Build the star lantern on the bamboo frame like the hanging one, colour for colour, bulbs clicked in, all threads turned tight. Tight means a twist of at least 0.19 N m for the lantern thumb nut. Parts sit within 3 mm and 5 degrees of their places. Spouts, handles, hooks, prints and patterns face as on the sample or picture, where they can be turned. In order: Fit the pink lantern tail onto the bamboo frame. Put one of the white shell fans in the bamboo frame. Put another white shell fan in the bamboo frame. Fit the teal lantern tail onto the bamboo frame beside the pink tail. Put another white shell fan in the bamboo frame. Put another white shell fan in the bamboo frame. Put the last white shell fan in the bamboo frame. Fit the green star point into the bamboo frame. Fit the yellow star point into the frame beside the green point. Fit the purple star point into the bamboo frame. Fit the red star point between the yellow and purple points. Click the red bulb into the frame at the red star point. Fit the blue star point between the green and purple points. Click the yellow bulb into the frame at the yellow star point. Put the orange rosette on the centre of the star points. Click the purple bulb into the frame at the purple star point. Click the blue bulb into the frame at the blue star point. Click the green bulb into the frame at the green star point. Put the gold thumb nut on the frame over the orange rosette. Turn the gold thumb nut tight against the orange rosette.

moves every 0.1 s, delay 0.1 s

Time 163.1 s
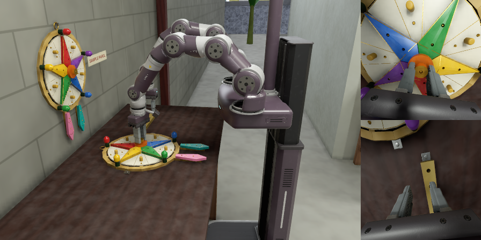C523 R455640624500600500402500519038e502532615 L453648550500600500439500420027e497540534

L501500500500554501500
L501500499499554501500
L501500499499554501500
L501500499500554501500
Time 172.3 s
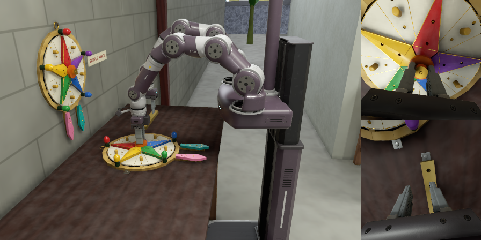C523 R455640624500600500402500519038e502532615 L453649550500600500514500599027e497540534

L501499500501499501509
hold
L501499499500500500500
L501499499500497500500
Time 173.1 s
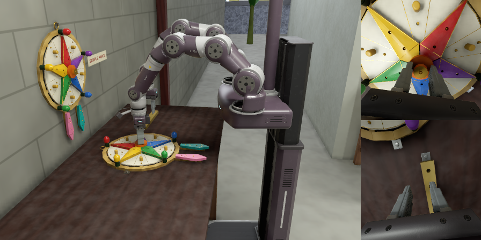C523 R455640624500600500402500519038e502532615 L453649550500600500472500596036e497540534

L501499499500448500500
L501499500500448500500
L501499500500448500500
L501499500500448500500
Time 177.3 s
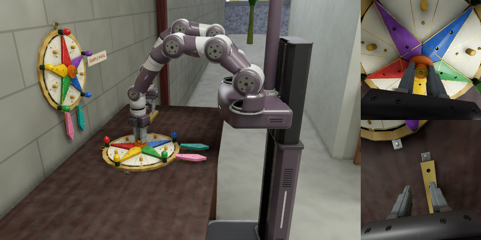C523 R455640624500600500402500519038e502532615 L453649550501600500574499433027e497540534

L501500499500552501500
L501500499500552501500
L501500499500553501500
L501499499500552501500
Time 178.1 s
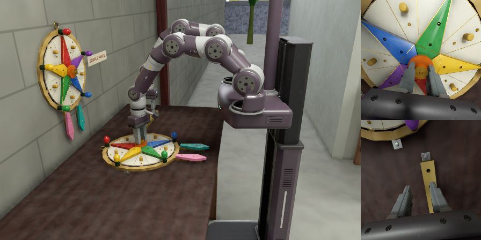C523 R455640624500600500402500519038e502532615 L453649550500600500432500427027e497540534

L501500499500552501500
L501500499499553501500
L501499499499552501500
L501499499500552501500
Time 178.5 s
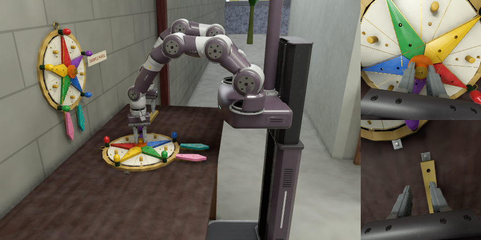C523 R455640624500600500402500519038e502532615 L453649550501600500400501496027e497540534

L501500499500552501500
L501500499500552501500
L501500500500552501500
L501500500500552501500
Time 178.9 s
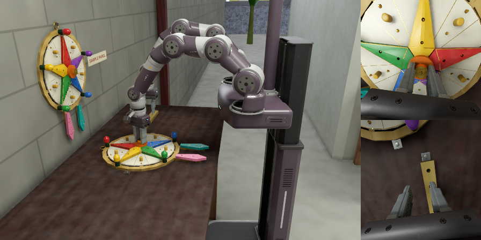C523 R455640624500600500402500519038e502532615 L453649550501600500420501560027e497540534

L501499499500552501500
L501499499500552501500
L501500499500549501500
L501499499500531501500
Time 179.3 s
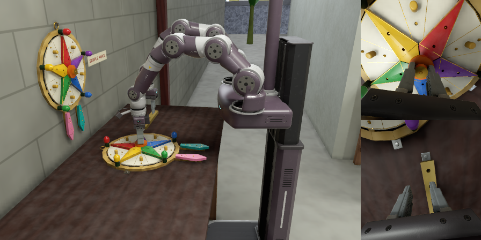C523 R455640624500600500402500519038e502532615 L453649550501600500495500600027e497540534

hold
hold
hold
L501499499500500501510
L501499499500500500509
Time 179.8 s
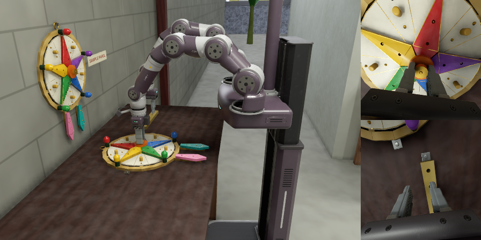C523 R455640624500600500402500519038e502532615 L453649550500600500513500599027e497540534

hold
hold
L501500500500488501500
L501500500500468501500
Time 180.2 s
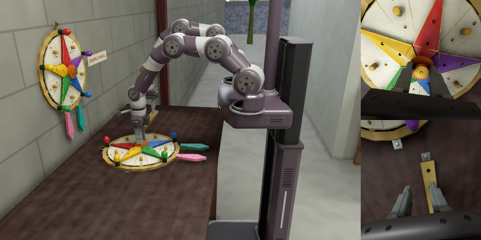C523 R455640624500600500402500519038e502532615 L453649550501600500513500599036e497540534

L501499500501454500500
L501499500501448500500
L501499499500447500500
L501499499500448500500
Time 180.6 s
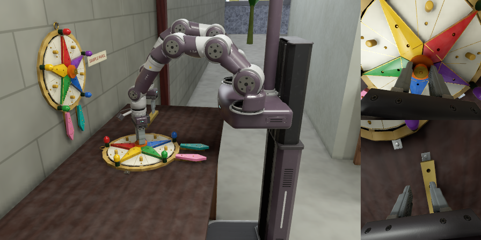C523 R455640624500600500402500519038e502532615 L453649550500600500454500589036e497540534

L501499500500448500500
L501499500501448500500
L501499499501448500500
L501499499500448500500
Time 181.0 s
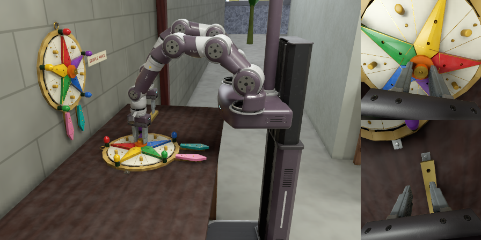C523 R455640624500600500402500519038e502532615 L453649550500600500405500530036e497540534

L501499499500448499500
L501499500501448500500
L500499500501448500500
L501499499500448500500
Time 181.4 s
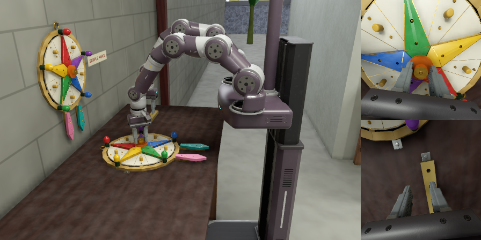C523 R455640624500600500402500519038e502532615 L453649550500600500411500454036e497540534

L501499499500448500500
L501499500501448500500
L501499500501448500500
L501499499500448500500
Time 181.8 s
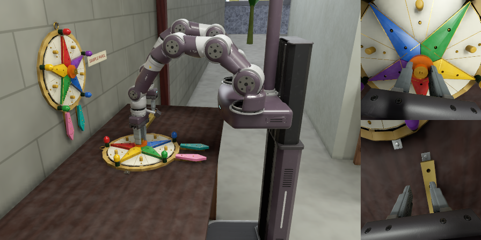C523 R455640624500600500402500519038e502532615 L453649550500600500471500404036e497540534

L501499499500448500500
L501499499501448500500
L501499500501448500500
L501499500501448500500
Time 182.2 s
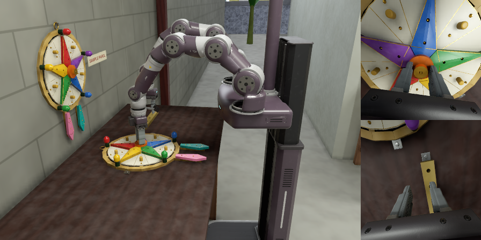C523 R455640624500600500402500519038e502532615 L453649550500600500546500411036e497540534

L501500500501448500500
L501500499500448500500
L501499499500447500500
L501499499501447500500
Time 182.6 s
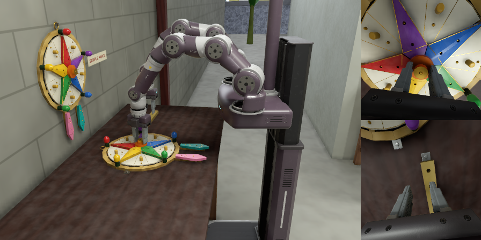C523 R455640624500600500402500519038e502532615 L453649550500600500595500470036e497540534

L501499499501448500500
L501499500500448500500
L501499500500460500500
L501499500500480500500
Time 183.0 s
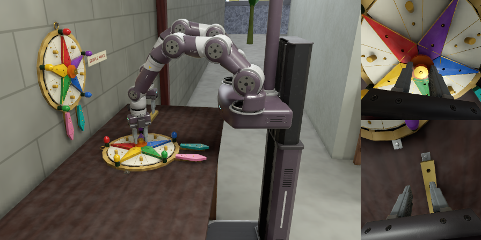C523 R455640624500600500402500519038e502532615 L453649550500600500589500546036e497540534

hold
hold
L501499499500501500483
hold
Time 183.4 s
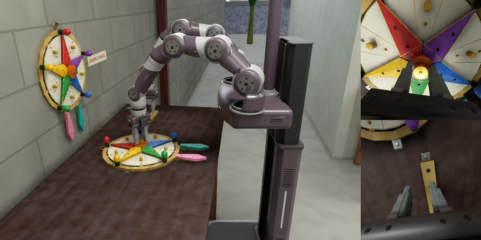C523 R455640624500600500402500519038e502532615 L453649550500600500579500561036e497540534

hold
hold
hold
L501499499500500500490
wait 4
L501499498
hold
hold
L501499498500522500500
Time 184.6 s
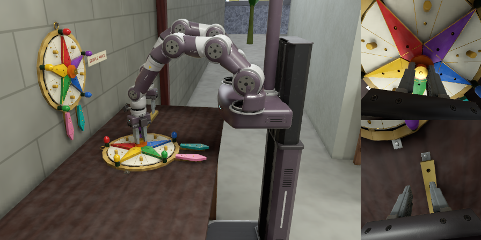C523 R455640624500600500402500519038e502532615 L453649550500600500579500561027e497540534

L501499498500543500500
L501499498500552500500
L501499498500553500500
L501499498500552501500
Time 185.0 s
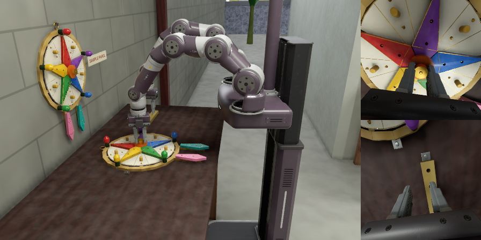C523 R455640624500600500402500519038e502532615 L453649550500600500600500504027e497540534

L501499498500552501500
L501499498500553501500
L501499498500553501500
L501499498500553501500
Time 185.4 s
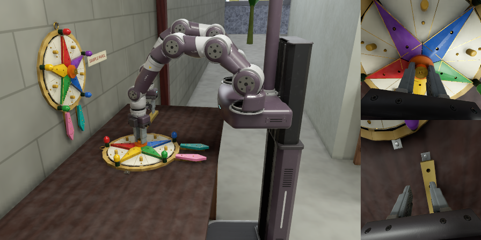C523 R455640624500600500402500519038e502532615 L453649550501600500574500433027e497540534

L501499498500552501500
L501499498500553501500
L501499498500553501500
L501499498500553501500
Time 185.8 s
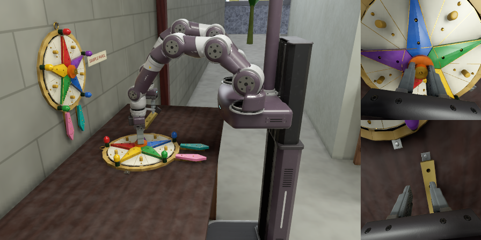C523 R455640624500600500402500519038e502532615 L453649550500600500505500400027e497540534

L501499498500553501500
L501499498500553501500
L501499498500552501500
L501499498499553501500
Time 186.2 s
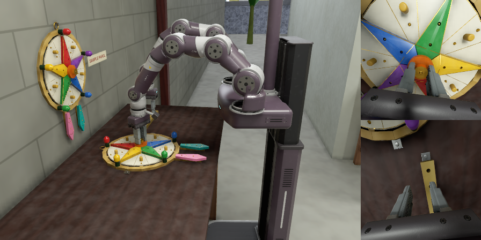C523 R455640624500600500402500519038e502532615 L453649550500600501433501426027e497540534

L501499498499553501500
L501499498499552501500
L501499498499553501500
L501499498500553501500
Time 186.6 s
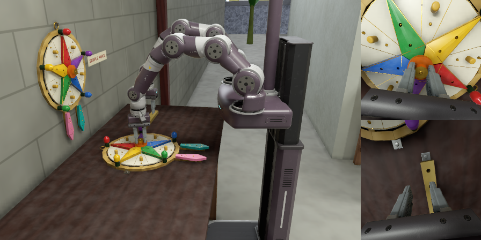C523 R455640624500600500402500519038e502532615 L453649550501600500400501495027e497540534

L501499498500552501500
L501499498500552502500
L501499498500553502500
L501499498500554501500
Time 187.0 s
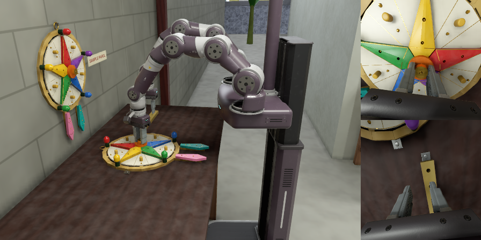C523 R455640624500600500402500519038e502532615 L453649550501600500426501567027e496540534

L501499498500553501500
L501499498500552501500
L501499498500549501500
L501499498500531501500
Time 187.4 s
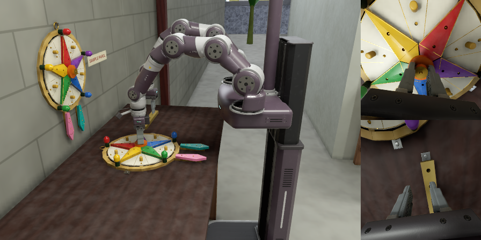C523 R455640624500600500402500519038e502532615 L453649550501600500485500599027e497540534

hold
hold
hold
L501499498500501500510
L501499498500501500509
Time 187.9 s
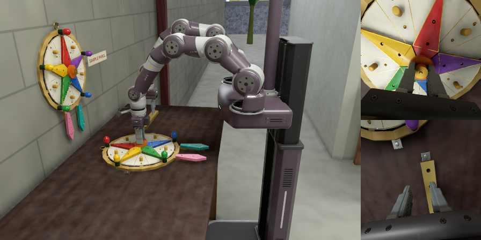C523 R455640624500600500402500519038e502532615 L453649550500600500512500599027e497540534

hold
hold
L501499500501488501500
L501499500501467501500
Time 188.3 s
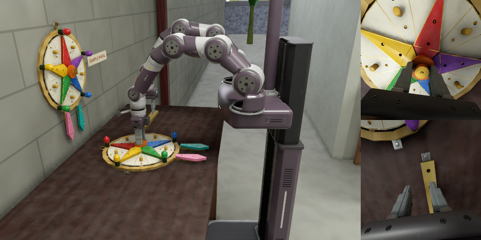C523 R455640624500600500402500519038e502532615 L453649550500600500513500599036e497540534

L501499499500453500500
L501499499500448499500
L501499500500448500500
L501499500500448500500
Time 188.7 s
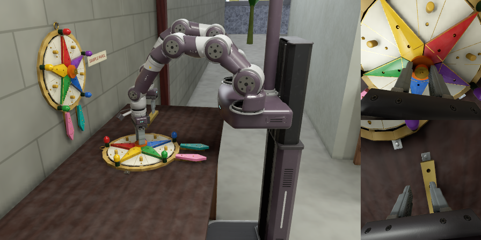C523 R455640624500600500402500519038e502532615 L453649550500600500463500593036e497540534

L501499500501447500500
L501499499501448500500
L501499499500448500500
L501499499500447500500
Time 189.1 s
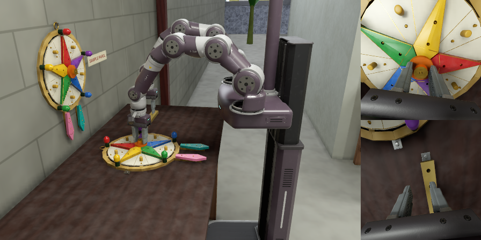C523 R455640624500600500402500519038e502532615 L453649550500600500405500530036e497540534

L501499500500448500500
L501499500501448499500
L501499499501449500500
L501499499500448500500
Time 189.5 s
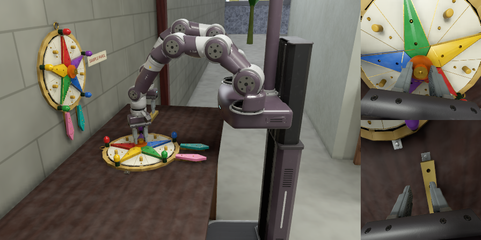C523 R455640624500600500402500519038e502532615 L453649550500600500411500454036e497540534

L501499499500447500500
L501500500501448500500
L501500500501448500500
L501499499501448500500
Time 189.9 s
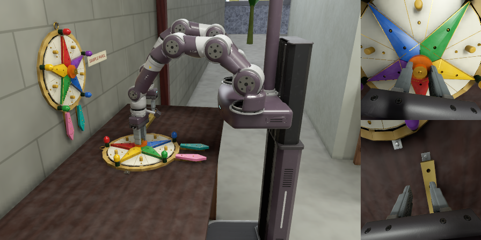C523 R455640624500600500402500519038e502532615 L453649550500600500470500405036e497540534

L501499499500448500500
L501499499500448500500
L501499500501448500500
L501499500501448500500
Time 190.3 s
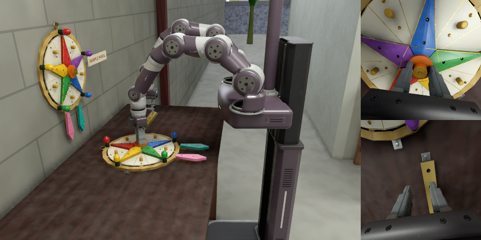C523 R455640624500600500402500519038e502532615 L453649550500600500546500411036e497540534

L501499499501448500500
L501499499500448500500
L501499500500448500500
L501499500501448500500
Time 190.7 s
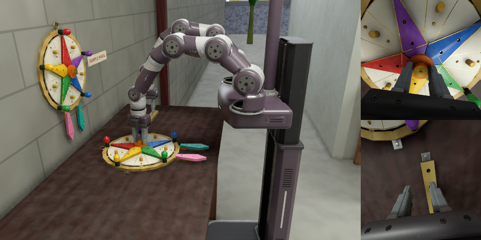C523 R455640624500600500402500519038e502532615 L453649550500600500596500470036e497540534

L501499499501448500500
L501499499500448500500
L501499500500459500500
L501499500500480500500
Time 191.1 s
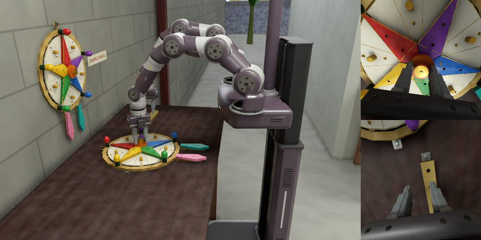C523 R455640624500600500402500519038e502532615 L453649550500600500589500546036e497540534

hold
hold
L501499499500500500484
hold
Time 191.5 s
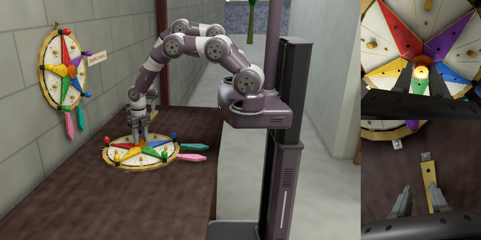C523 R455640624500600500402500519038e502532615 L453649550500600500579500561036e497540534

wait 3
L500499499500500501490
hold
hold
L500499499500524501500
L500499499500547501500
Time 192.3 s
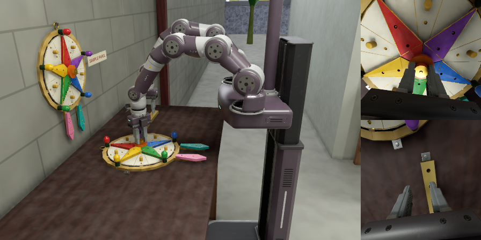C523 R455640624500600500402500519038e502532615 L453649550500600500582500557027e497540534

L500499499500554501500
L500499500500555501500
L501499500500555501500
L501499500500551501500
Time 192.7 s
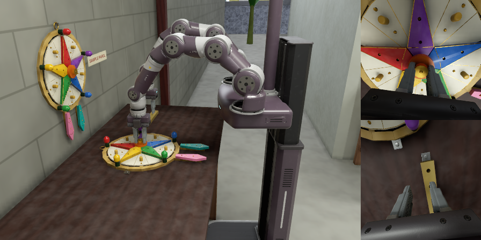C523 R455640624500600500402500519038e502532615 L453649550500600500598499480027e497540534

L501499499500532501500
L501499499500512501500
hold
hold
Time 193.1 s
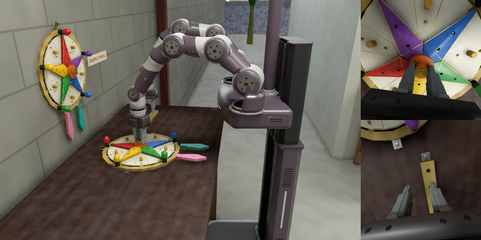C523 R455640624500600500402500519038e502532615 L453649550500600500583500444027e497540534

L502499499500523501500
L502499499500546501500
L502499499500554500500
L502499499500555500500
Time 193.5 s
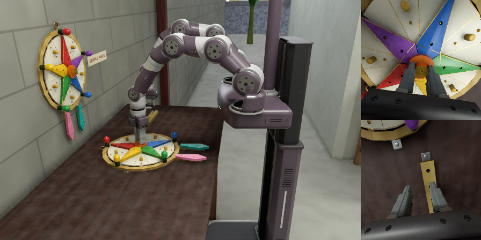C523 R455640624500600500402500519038e502532615 L453649550500600500551500414027e497540534

L502499499500556500500
L502499499500553500500
L502499498500534500500
hold
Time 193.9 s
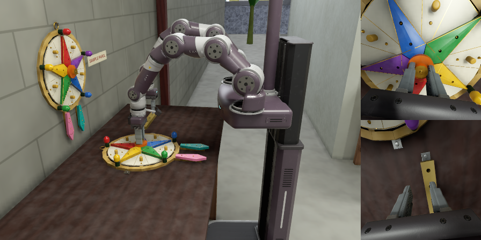C523 R455640624500600500402500519038e502532615 L453649550500600500479500402027e497540534

hold
L502499498500502500500
L502499498500505500500
L502499498500519500500
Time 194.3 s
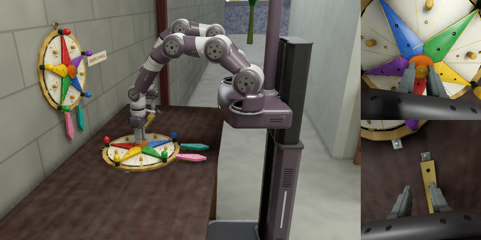C523 R455640624500600500402500519038e502532615 L453649550500600500474500403027e497540534

L502499498500531500500
L502499498500524500500
hold
L502499497500504500500
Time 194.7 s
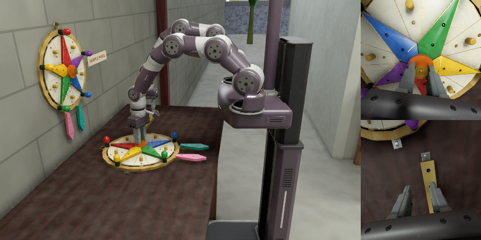C523 R455640624500600500402500519038e502532615 L453649550500600500447500415027e497540534

hold
L502499497500503500510
L502499497500502500500
hold
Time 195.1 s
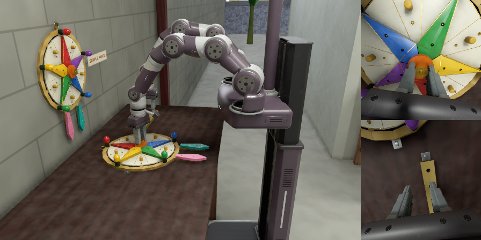C523 R455640624500600500402500519038e502532615 L453649550500600500446500416037e497540534

hold
L501497500
L501489500
L502479499
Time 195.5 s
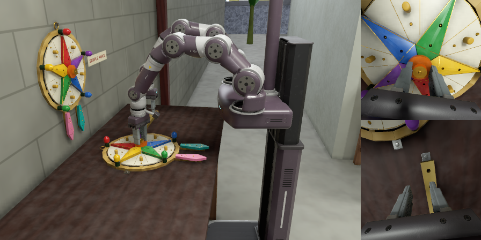C523 R455640624500600500402500519038e502532615 L453649550500600500445500416037e497540534

L504467492
L509461482500500500533
L516468467
L522479453
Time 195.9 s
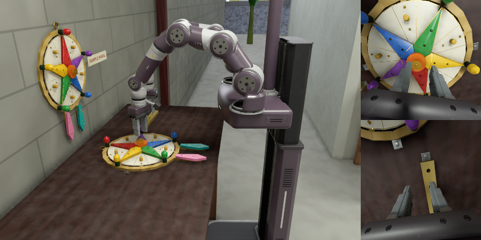C523 R455640624500600500402500519038e502532615 L455635544499600500445500416055e501529530

L525486446
L525488445
L525489446
L524490450
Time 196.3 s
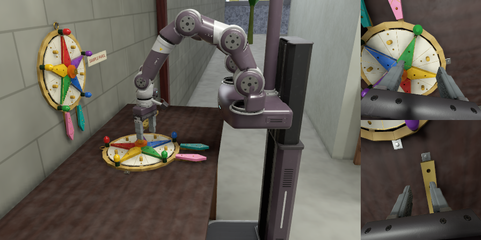C523 R455640624500600500402500519038e502532615 L464629522499600501445500416070e508519518

L519491461
L513494473
L507497486
hold
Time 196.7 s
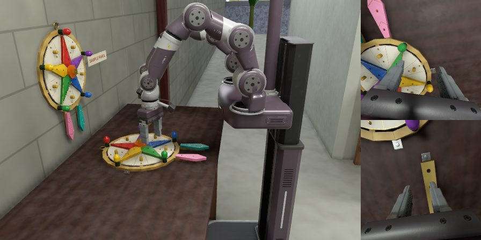C523 R455640624500600500402500519038e502532615 L471626507499600501445501416070e514513509

hold
L502500500499500500500
hold
L501499500
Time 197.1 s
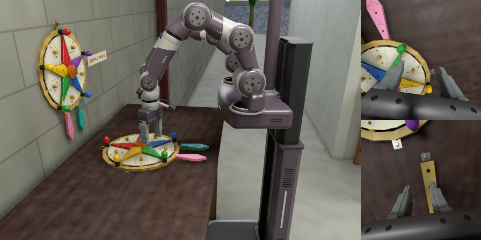C523 R455640624500600500402500519038e502532615 L471626507500600500445500416070e514513508

hold
hold
hold
hold
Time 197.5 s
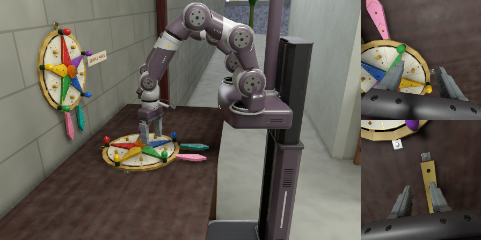C523 R455640624500600500402500519038e502532615 L471626507500600500445500416070e514513508

hold
hold
hold
hold
